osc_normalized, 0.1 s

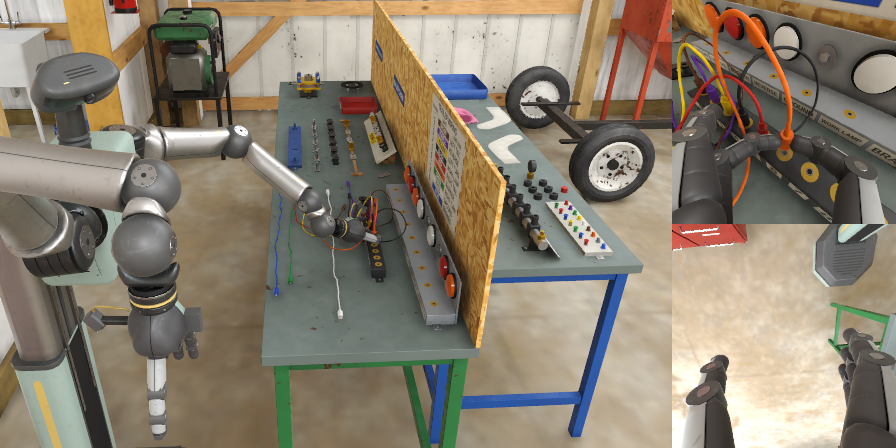R 341 -592 435, 0 0 -100, 0 100 0, 126, tips 0 -75 145, 23 74 147, 0 74 147, -23 74 147. L 761 426 72, 73 50 -46, 57 -82 0, 7, tips 0 15 129, 23 -77 145, 0 -10 131, -23 -88 141. Base. Camera 537 -1236 1057, 5 87 -49, 100 -6 0

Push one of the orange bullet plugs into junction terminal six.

[0.000, 0.000, 0.000, 0.000, 0.000, 0.000, -1.00, 0.000, 0.000, 0.000, 0.000, 0.000, 0.000, 0.000, 0.000, 0.000, 0.000, 0.000, 0.000, -0.002, -0.005, -0.025, 0.000, 0.000, 0.000, 1.00, 0.000, 0.000, 0.000, 0.000, 0.000, 0.000, 0.000, 0.000, 0.000, 0.000, 0.000, 0.000, 0.000, 0.000, 0.000]
